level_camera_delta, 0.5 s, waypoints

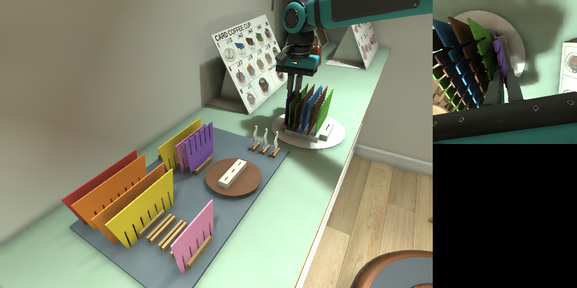R 223 350 755, 0 100 0, -84 0 54, 10. Camera 462, -3 57 82, 100 5 0

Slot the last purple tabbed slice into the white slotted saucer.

R455449466
